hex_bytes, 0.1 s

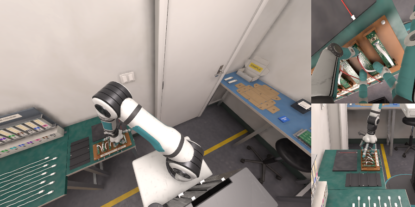R -305 895 346, -6 99 12, 40 14 -91, 44, tips 0 -29 146, 113 -36 129, 18 25 147, -18 25 147, -113 -37 129. Base. Camera 1731, 0 77 63, 100 0 0

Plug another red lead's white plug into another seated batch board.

7F97F57C6800800800ACA8007E7806800800800800800800800800800800800800800800800
